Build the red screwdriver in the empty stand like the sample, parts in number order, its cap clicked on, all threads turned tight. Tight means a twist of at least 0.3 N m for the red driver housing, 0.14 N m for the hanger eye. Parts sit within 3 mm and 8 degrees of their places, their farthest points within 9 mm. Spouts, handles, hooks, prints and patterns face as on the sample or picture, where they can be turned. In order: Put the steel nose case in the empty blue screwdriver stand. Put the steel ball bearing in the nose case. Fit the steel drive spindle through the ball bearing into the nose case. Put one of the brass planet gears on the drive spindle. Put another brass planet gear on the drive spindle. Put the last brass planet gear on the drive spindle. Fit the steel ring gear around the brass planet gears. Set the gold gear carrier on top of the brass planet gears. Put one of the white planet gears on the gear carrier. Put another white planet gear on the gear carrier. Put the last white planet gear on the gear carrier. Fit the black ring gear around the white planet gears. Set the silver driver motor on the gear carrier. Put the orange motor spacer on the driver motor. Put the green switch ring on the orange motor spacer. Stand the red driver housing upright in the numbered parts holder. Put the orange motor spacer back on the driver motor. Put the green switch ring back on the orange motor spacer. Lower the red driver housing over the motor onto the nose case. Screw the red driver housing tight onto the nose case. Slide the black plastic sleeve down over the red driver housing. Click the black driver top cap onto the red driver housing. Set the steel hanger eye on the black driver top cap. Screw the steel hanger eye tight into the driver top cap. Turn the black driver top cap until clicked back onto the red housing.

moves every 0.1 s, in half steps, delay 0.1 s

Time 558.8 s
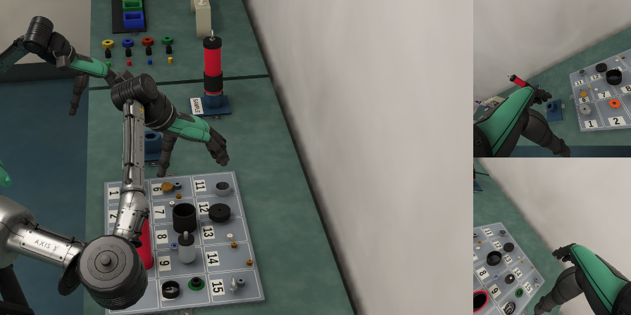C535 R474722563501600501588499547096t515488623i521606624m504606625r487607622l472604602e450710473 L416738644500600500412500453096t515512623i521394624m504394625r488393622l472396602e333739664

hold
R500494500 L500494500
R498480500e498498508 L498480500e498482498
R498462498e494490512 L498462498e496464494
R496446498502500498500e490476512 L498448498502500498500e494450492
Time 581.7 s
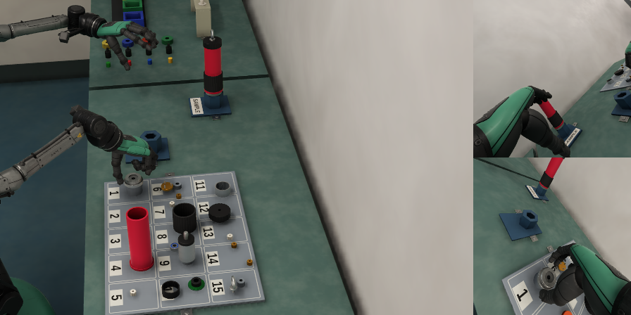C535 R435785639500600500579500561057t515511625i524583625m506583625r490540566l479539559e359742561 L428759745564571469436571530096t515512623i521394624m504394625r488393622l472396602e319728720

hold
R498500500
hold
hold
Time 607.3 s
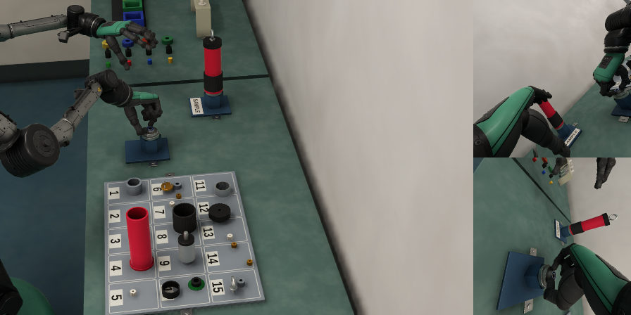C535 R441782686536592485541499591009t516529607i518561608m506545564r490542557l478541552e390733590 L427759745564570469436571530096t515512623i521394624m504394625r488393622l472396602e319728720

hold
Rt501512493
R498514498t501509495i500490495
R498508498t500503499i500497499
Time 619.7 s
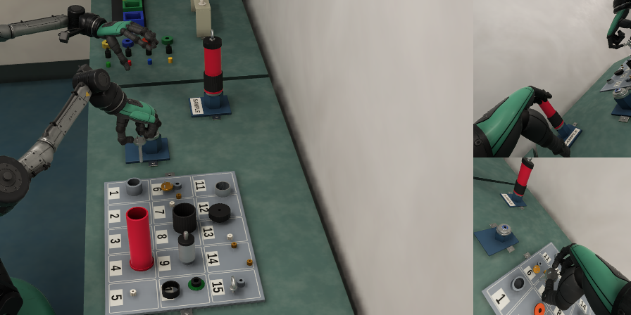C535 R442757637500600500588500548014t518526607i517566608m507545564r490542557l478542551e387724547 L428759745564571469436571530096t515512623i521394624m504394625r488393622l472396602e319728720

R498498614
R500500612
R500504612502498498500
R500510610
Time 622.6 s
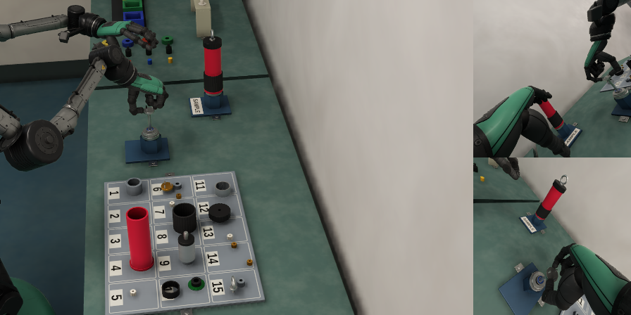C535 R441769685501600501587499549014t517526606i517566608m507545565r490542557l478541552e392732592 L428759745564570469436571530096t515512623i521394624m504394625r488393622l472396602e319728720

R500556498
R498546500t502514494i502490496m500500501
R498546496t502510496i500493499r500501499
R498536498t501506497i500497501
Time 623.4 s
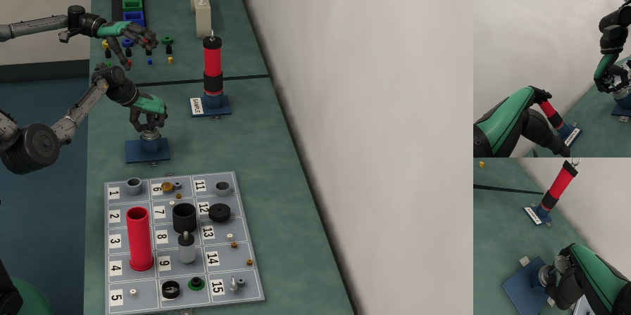C535 R442783685500600501587499549000t518536603i519556605m507545562r490543556l478542551e389734592 L428759745564571469436571530096t515512623i521394624m504394625r488393622l472396602e319728720

Rt500498503i500501503m500499502r500499501l501499501
Ri499501503m500499505r500498504l501498503
Rm500499507r500498506l501498505
R498504500m500499506r500499505
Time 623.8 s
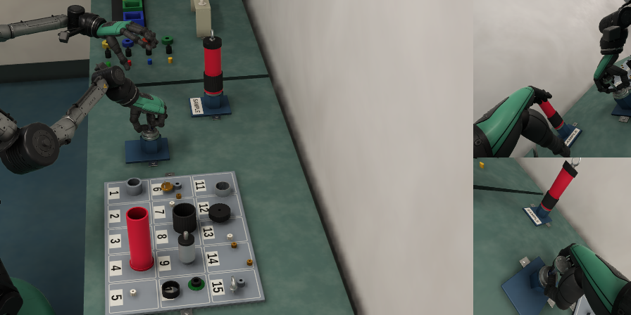C535 R442782685500600501587499549000t517534605i519555606m507544565r490542558l478541552e389734592 L428759745564570469436571530096t515512623i521394624m504394625r488393622l472396602e319728720

R498500500
Rm500500503r500499502l500500502
Rr500499502
hold
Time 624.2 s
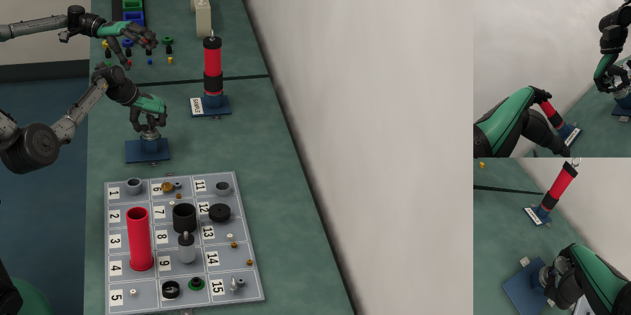C535 R441782685500600501587499549001t518533606i519556607m507543571r490540563l478540557e389734592 L428759745564570469436571530096t515512623i521394624m504394625r488393622l472396602e319728720

hold
Rt500498501i500503501m500500501l501500501
Rt500494502i499508502r500500501
Rt499491500i498514501m499500502r500500502l500500501
Rt499489502i498515501
Rt499490502i498511500m500500501
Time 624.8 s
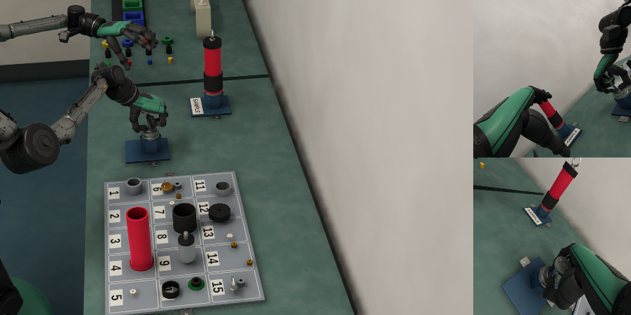C535 R441782685500600501587499549009t517529606i518563608m506543573r490540565l479540559e389734592 L428759745564570469436571530096t515512623i521394624m504394625r488393622l472396602e319728720

Rt499496500i499504500
Rt500499499
hold
hold
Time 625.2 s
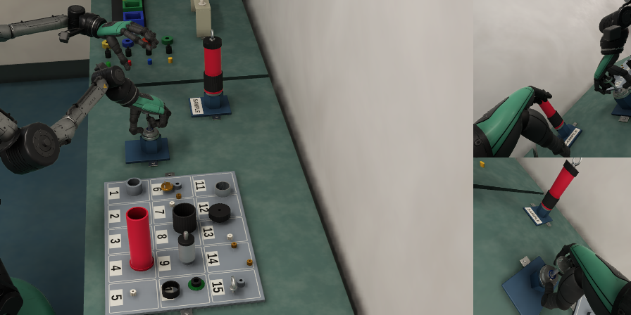C535 R441783685500600501587499549023t516521607i516573608m506543574r490540566l478540559e389734592 L428759745564570469436571530096t515512623i521394624m504394625r488393622l472396602e319728720

hold
R502496496t500497500i500502500
R506494490
R506482490
R502468494
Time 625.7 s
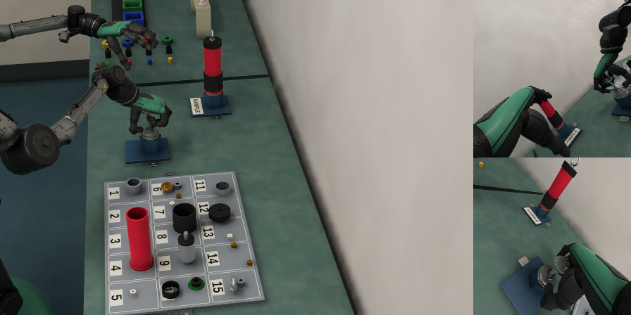C535 R442782684500600501587499549026t517518607i516575608m506543574r490540566l478540559e389734591 L428759745564570469436571530096t515512623i521394624m504394625r488393622l472396602e319728720

R500454500
R500450500
R500446500
R498446502
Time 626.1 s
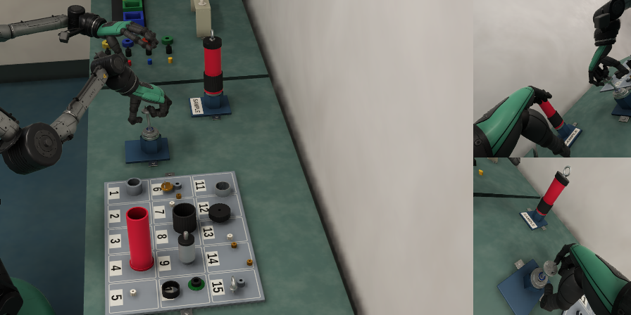C535 R442772684500600501587499549026t517518607i516575608m506543574r490540566l478540559e391733591 L428759745564570469436571530096t515512623i521394624m504394625r488393622l472396602e319728720

R496446508
R493448516e517484517
R491456520498500500500
R491468518
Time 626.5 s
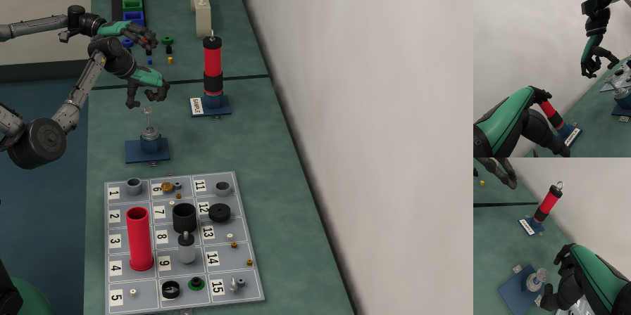C535 R441762686500600501587499549026t517518607i516575608m506543574r490540566l478540559e393731592 L428759745564571469436571530096t515512623i521394624m504394625r488393622l472396602e319728720

R492484512
hold
hold
hold
Rt504502501i500503501m500500501
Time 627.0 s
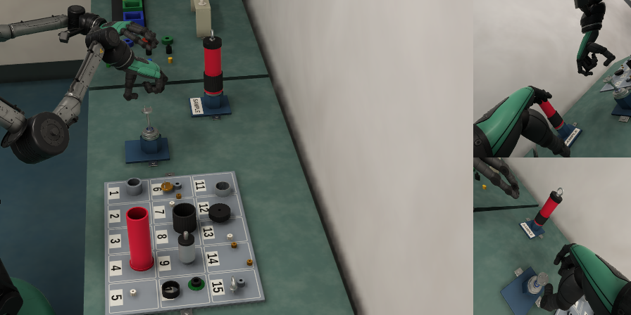C535 R440759688500600500587500549026t517518607i516575608m506543574r490540566l478540559e394729595 L428759745564570469436571530096t515512623i521394624m504394625r488393622l472396602e319728720

Rt526516503i500518507m499499515r500499505l500500501
Rt545536496i502539506m497528545r498509535l500500517
Rt545554482i507556491m497581543r493552553l493522541
R500498498t522561469i509544485m499601512r492596528l482565535
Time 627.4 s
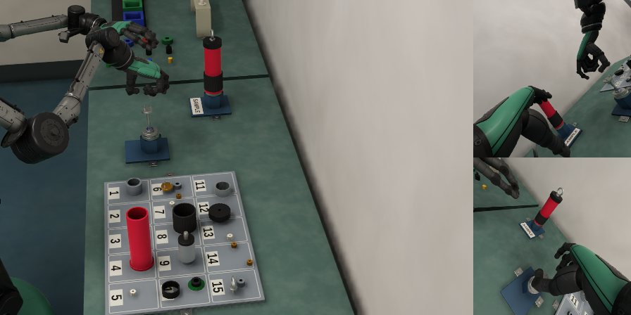C535 R440759688500600500587500549025t555542608i517606616m504556611r490542591l479538571e394729595 L428759745564570469436571530096t515512623i521394624m504394625r488393622l472396602e319728720

Rt495551470i508522487m501573485r494586498l481579506
Rt485531482i504508493r500546482l488553488
Rt489512494i501500500m500506495l497518489
Rt495495506i494479517m499480512r501494504l500501499
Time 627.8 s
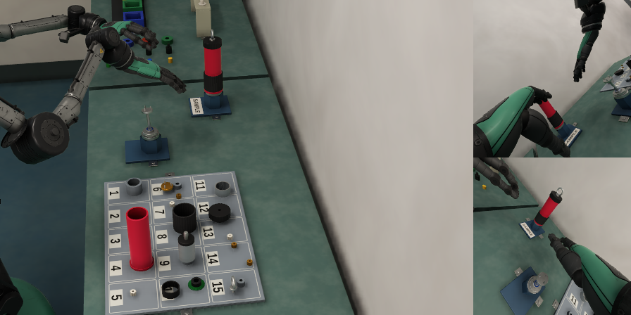C535 R440759688500600500587500549028t561602575i526641600m504647608r482637605l459617591e394729595 L428759745564571469436571530096t515512623i521394624m504394625r488393622l472396602e319728720

Rt494479513i491446529m499433515r502457516l502481510
Rt484465512i492421521m501405482r505415497l511440507
Rt473457501i498431506m503426456r506418460l517427477
Rt473464494i501461497m501468458r505453452l513449459
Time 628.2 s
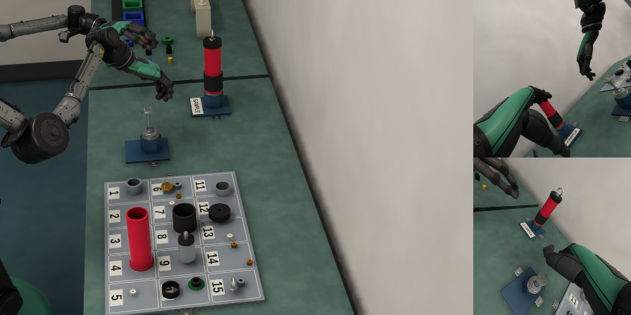C535 R440759688500600500587500549000t546576588i516573629m505559609r486566613l467572602e394729595 L428759745564571469436571530096t515512623i521394624m504394625r488393622l472396602e319728720

Rt481476493i501488497r502488470l509484466
Rt491491497i500498499m501498493
Rt494498497i500497499m501500495r500500494l501500495
Rt497499498i499500500
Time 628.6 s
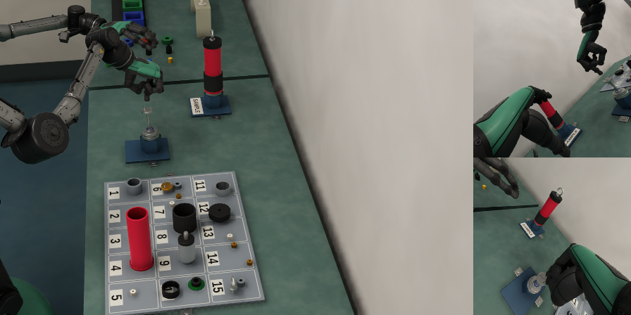C535 R440759688500600500587500549000t523545583i517549625m506543577r490540570l478539561e394729595 L428759745564570469436571530096t515512623i521394624m504394625r488393622l472396602e319728720

Rt499499498
Rt499500498i500501500r500500499
Ri500499500
hold
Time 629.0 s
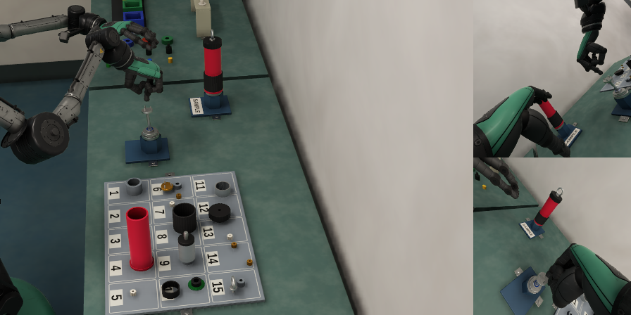C535 R440759688500600500587500549000t521544580i517547624m506544574r490540567l478539559e394729595 L428759745564570469436571530096t515512623i521394624m504394625r488393622l472396602e319728720

hold
R498510500500500502500
R496522500
R496526498
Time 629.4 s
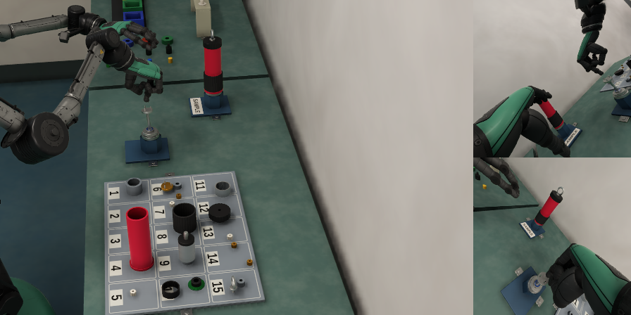C535 R440760688499600500587500549000t521544580i517548624m506544574r490540566l478539559e394729595 L428759745564570469436571530096t515512623i521394624m504394625r488393622l472396602e319728720

R498520496
R502512494
R504506492
R506502492
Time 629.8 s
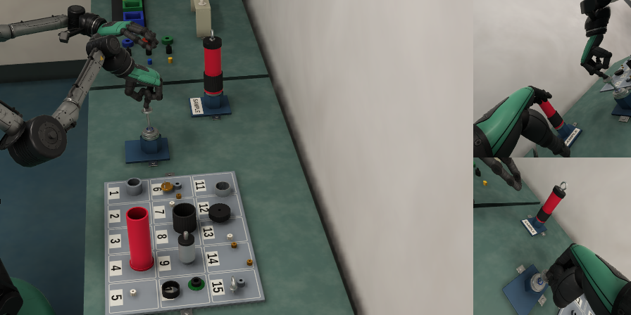C535 R440764687499600500587500549000t521544580i517548624m506544574r490540566l478539559e393730594 L428759745564570469436571530096t515512623i521394624m504394625r488393622l472396602e319728720

R506500490
R506500490
R504500490
R502500494
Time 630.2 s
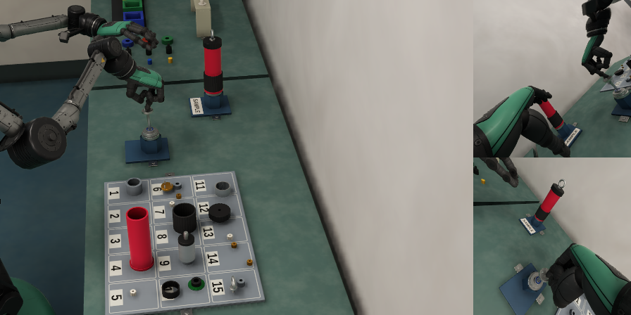C535 R441764685499600500587500549000t521544580i517547624m506544574r490540566l478539559e393730592 L428759745564570469436571530096t515512623i521394624m504394625r488393622l472396602e319728720

hold
hold
R500500500
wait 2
R502500498
R504500496
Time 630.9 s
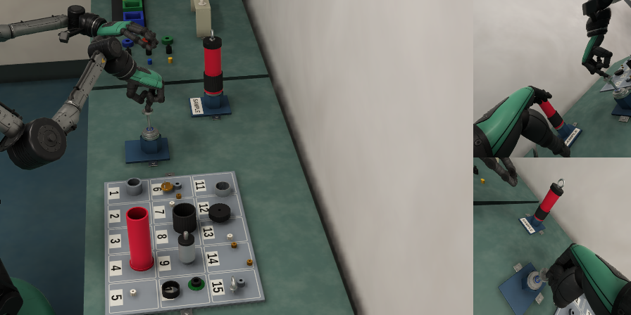C535 R441764685499600500587500549000t521544580i517547624m506544574r490540566l478539559e393730592 L428759745564570469436571530096t515512623i521394624m504394625r488393622l472396602e319728720

R506500494
R504500494
hold
hold
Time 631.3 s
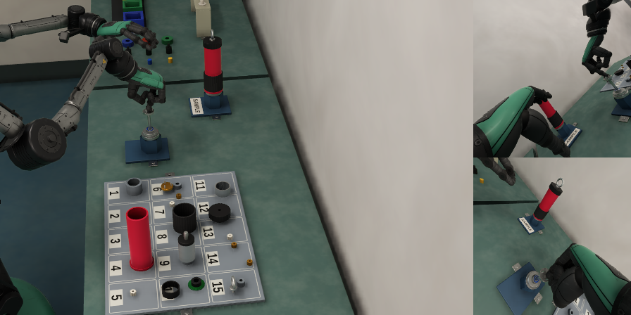C535 R442764684499600500587500549000t521544580i517547624m506544574r490540566l478539559e393730591 L428759745564570469436571530096t515512623i521394624m504394625r488393622l472396602e319728720

R498502502
R496502506
R496504504
R498506502
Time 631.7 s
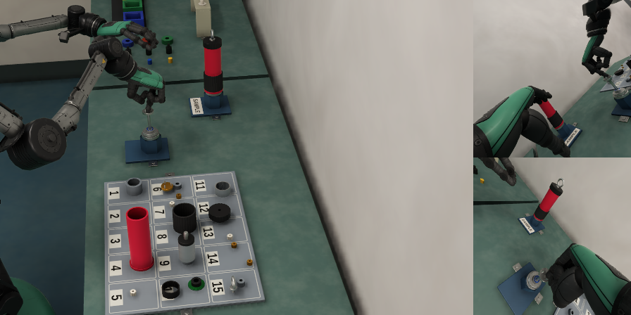C535 R441764684499600500587500549000t521544580i517547624m506544574r490540566l478539559e393730591 L428759745564570469436571530096t515512623i521394624m504394625r488393622l472396602e319728720

R500508500
R500510500
hold
R498510498i500502501
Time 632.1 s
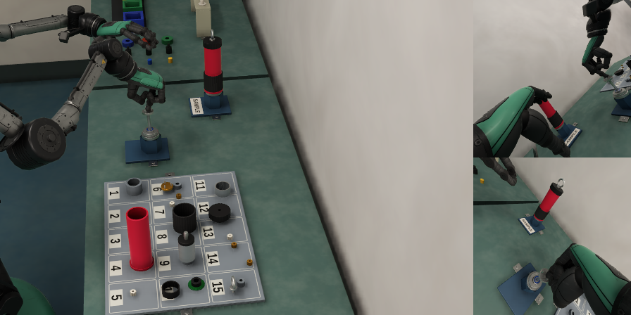C535 R441764685500600501587500549000t521544580i518546624m506544574r490540566l478539559e393731592 L428759745564570469436571530096t515512623i521394624m504394625r488393622l472396602e319728720

hold
Ri499504501
Ri499505501
hold
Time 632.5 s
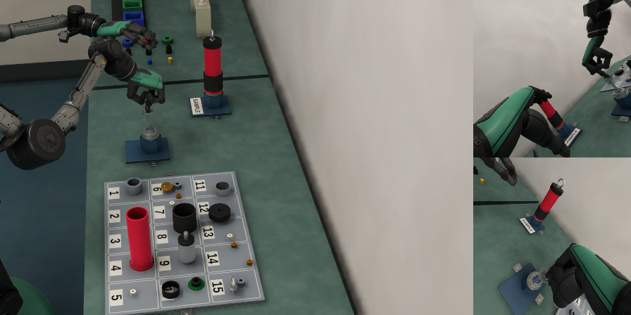C535 R441764685500600501587500549000t521544580i518545624m506544574r490540566l478539559e393731592 L428759745564570469436571530096t515512623i521394624m504394625r488393622l472396602e319728720

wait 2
R502508496
R504508494i499506502
R504508494
R504508494i499506502
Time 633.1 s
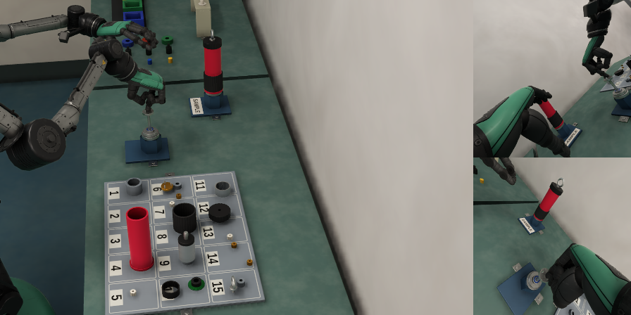C535 R442764684500600501587500549000t521544580i518546624m506544574r490540566l478539559e393731591 L428759745564570469436571530096t515512623i521394624m504394625r488393622l472396602e319728720

R504510494i499507502
R504512496
hold
R500512498
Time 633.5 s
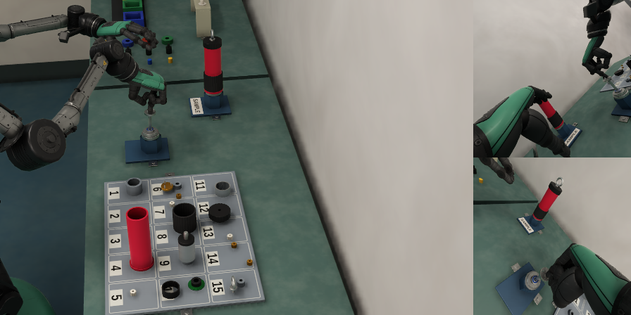C535 R443764684500600501587500549000t521544580i517548625m506544574r490540566l478539559e393731591 L428759745564570469436571530096t515512623i521394624m504394625r488393622l472396602e319728720

hold
hold
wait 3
R498510496
R496506496
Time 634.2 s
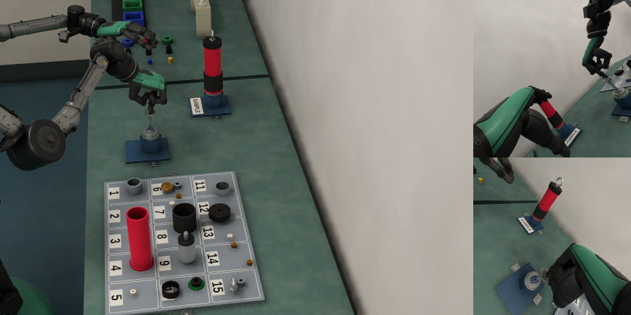C535 R443764684500600501587500549000t521544580i517548625m506544574r490540566l478539559e393731591 L428759745564570469436571530096t515512623i521394624m504394625r488393622l472396602e319728720

R496506494i499505501
R498506492
R500506492i499504501
R500504492i499505502
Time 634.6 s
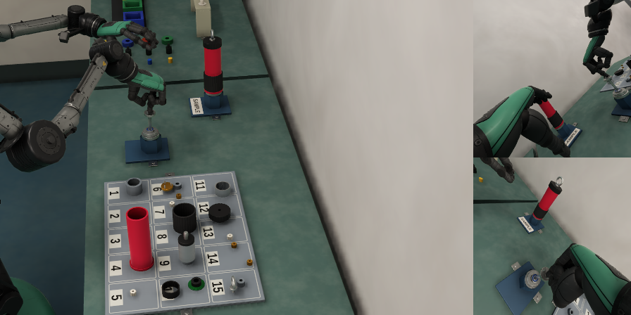C535 R442764683500600501587500549000t521544580i517548625m506544574r490540566l478539559e393731590 L428759745564570469436571530096t515512623i521394624m504394625r488393622l472396602e319728720

hold
Ri499503501
Ri499500500
hold
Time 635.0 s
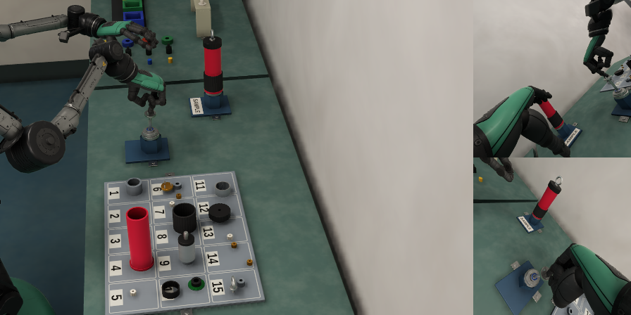C535 R442764682500600500587500549000t521544580i517551625m506544574r490540566l478539559e393731589 L428759745564570469436571530096t515512623i521394624m504394625r488393622l472396602e319728720

Ri499502500
Ri499501500
hold
hold
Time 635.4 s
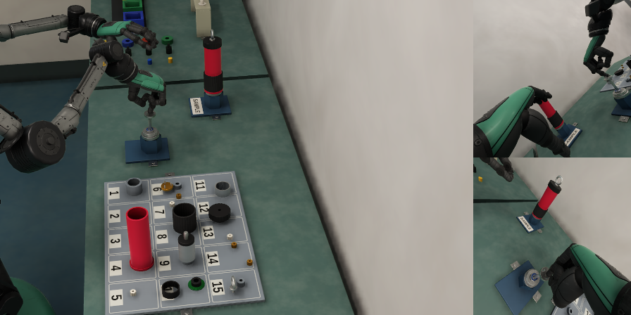C535 R442764682500600500587500549000t521544580i517550625m506544574r490540566l478539559e393731589 L428759745564570469436571530096t515512623i521394624m504394625r488393622l472396602e319728720

R498506500
R496508502i499500500
R496508504
R494508504i499503501
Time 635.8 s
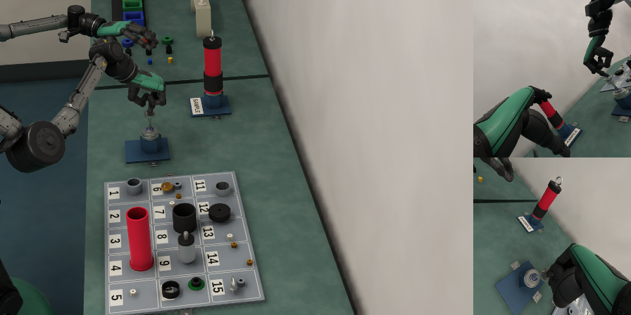C535 R442764682500600501587500549000t521544580i517549625m506544574r490540566l478539559e393731590 L428759745564570469436571530096t515512623i521394624m504394625r488393622l472396602e319728720

R494508504i499503501
R494510504i499502500
Ri500499500
Ri500501500
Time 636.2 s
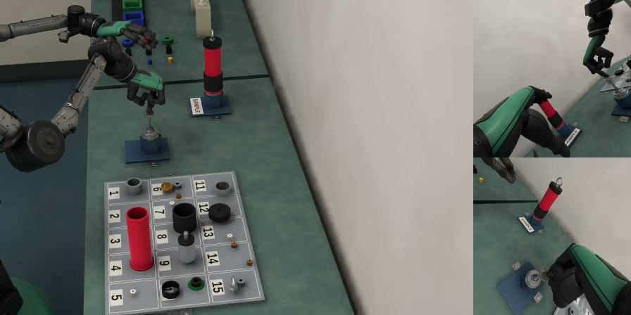C535 R441764683500600501587500549000t521544580i517549625m506544574r490540566l478539559e393731590 L428759745564570469436571530096t515512623i521394624m504394625r488393622l472396602e319728720

Ri499503501
Ri499502500
Ri499503501
Ri499504501
Ri500499500
Ri499502501
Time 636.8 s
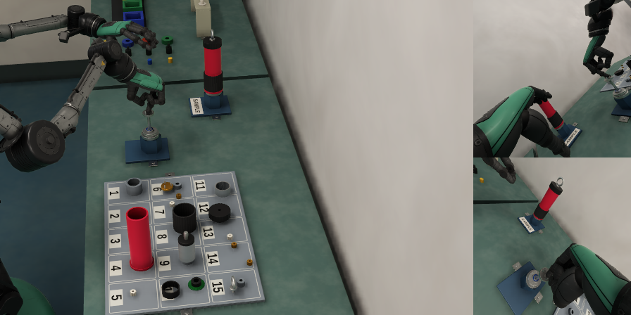C535 R441765683500600501587500549000t521544580i517548624m506544574r490540566l478539559e393731590 L428759745564570469436571530096t515512623i521394624m504394625r488393622l472396602e319728720

Ri500501500
Ri500498499
hold
Ri500501500
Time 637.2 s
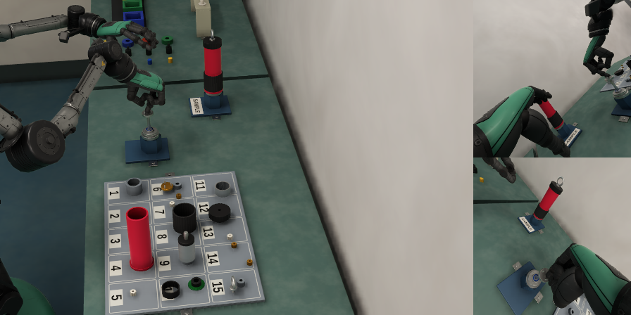C535 R441765683500600500587500549000t521544580i518545623m506544574r490540566l478539559e393731590 L428759745564570469436571530096t515512623i521394624m504394625r488393622l472396602e319728720

Ri500500499
Ri499500500
R500508500i499502501
R500510500i500501501
R500512500i500499500
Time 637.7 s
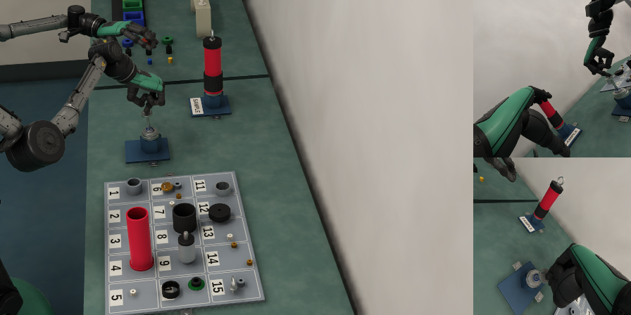C535 R441765683500600500587500549000t521544580i518542621m506544574r490540566l478539559e393731590 L428759745564570469436571530096t515512623i521394624m504394625r488393622l472396602e319728720

R498514498i500499500
R498516498
hold
hold
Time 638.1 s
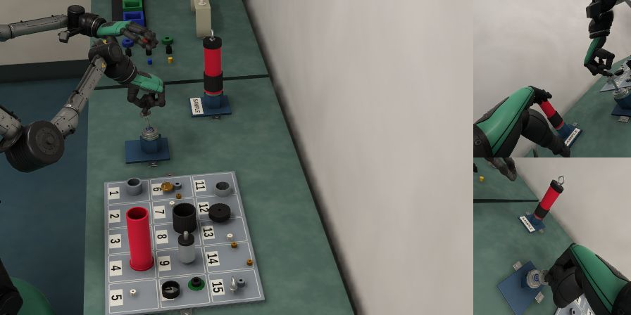C535 R441766683500600501587500549000t521544580i519536619m506544574r490540566l478539559e392731590 L428759745564570469436571530096t515512623i521394624m504394625r488393622l472396602e319728720

R500512498
Ri499505502
hold
Ri499507503
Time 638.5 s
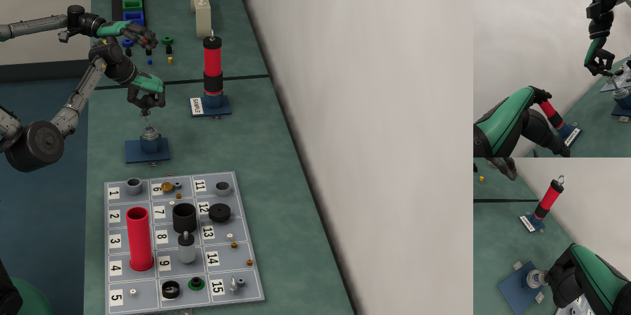C535 R441766683500600501587500549000t521544580i520535618m506544574r490540566l478539559e392731590 L428759745564570469436571530096t515512623i521394624m504394625r488393622l472396602e319728720

Ri498508504
R498504500i498509505
R500496500
R500484500
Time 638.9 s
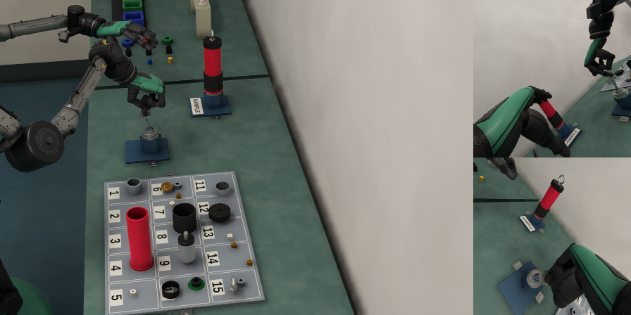C535 R441766683499600500587500549000t521544580i519536619m506544574r490540566l478539559e392731591 L428759745564570469436571530096t515512623i521394624m504394625r488393622l472396602e319728720

R502470502
R500464510i499503502
R497464516i499504502
R497476514
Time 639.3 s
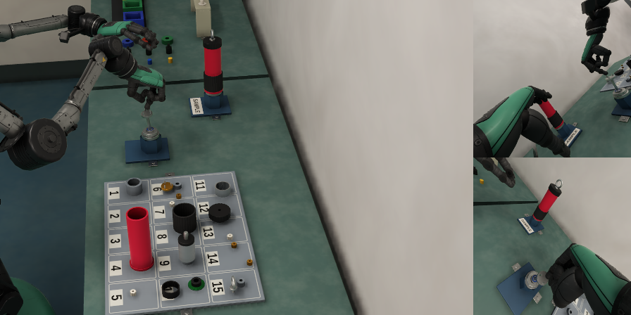C535 R442762684499600500587501549000t521544580i518545623m506544574r490540566l478539559e393730592 L428759745564571469436571530096t515512623i521394624m504394625r488393622l472396602e319728720

R498490508
hold
hold
hold
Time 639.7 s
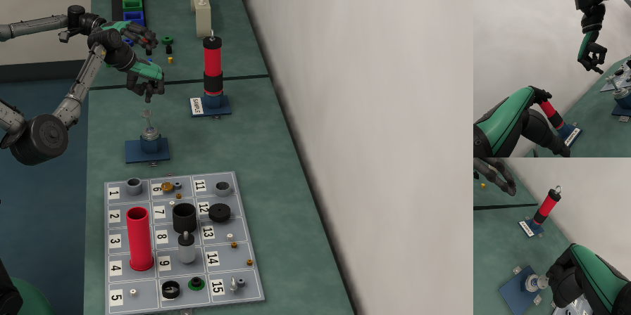C535 R441759686499600500587501549000t521544580i517548625m506544574r490540566l478539559e394729594 L428759745564571469436571530096t515512623i521394624m504394625r488393622l472396602e319728720

Rt500500505i499506502m500500502
Rt499495525i500524505m499503518
Rt496473541i500543503m498516538
Rt495449535i504542499m499548545l501500500
Rt496453517i506533495m501558529
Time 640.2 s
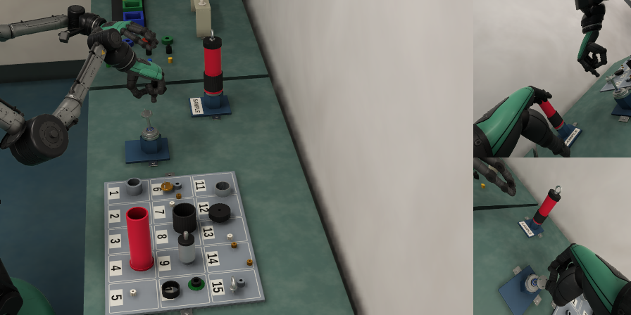C535 R441759686499600500587500549007t519538607i517573629m505547596r490540566l478539559e394729594 L428759745564570469436571530096t515512623i521394624m504394625r488393622l472396602e319728720

Rt498470501i506518496m502543510
Rt499488498m501519500
hold
Rt500503501i500499500m500499500
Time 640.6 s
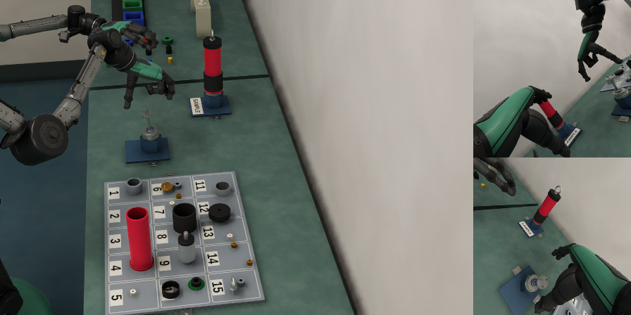C535 R441759686499600500587500549096t515489623i523606624m506604625r490540566l478539559e394729594 L428759745564570469436571530096t515512623i521394624m504394625r488393622l472396602e319728720

R498504498t500511501i500493501m500492500
R498508496t500515501i500489501m500488500
R496512496t500512500i500486501m500488500
R496514496t500510500i500488500m500488500
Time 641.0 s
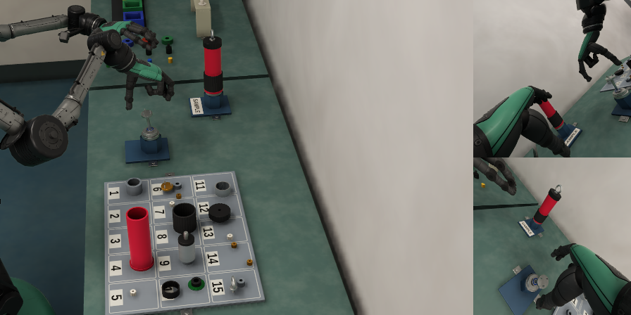C535 R441759686499600500587500549084t515499625i523598625m506598625r490540566l479539559e394730593 L428759745564570469436571530096t515512623i521394624m504394625r488393622l472396602e319728720

R496514496t500512500i500489500m500488500
R496514496t500513500i500489500m500488500
Rt500505500i500489500m500489500
Rt501507499i500497499m500497499r500500499
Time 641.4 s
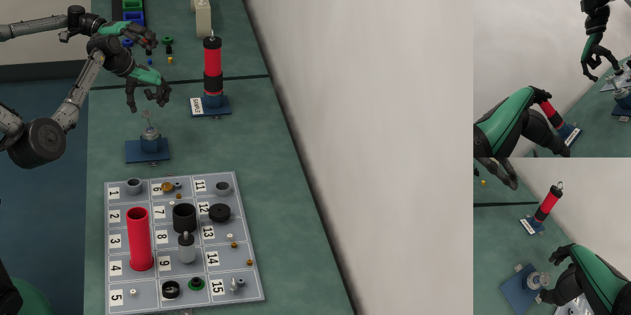C535 R440762685499600500587501549054t515514625i523583626m506582625r490540566l479539559e393731592 L428759745564570469436571530096t515512623i521394624m504394625r488393622l472396602e319728720

R500500500t500498500i500499500m500499500
Rt500502500i500498500m500498500
Rt501513498i500492499m500492499r500500499l500501499
R500504500t500502500i500498500m500498500r500500501l500501500
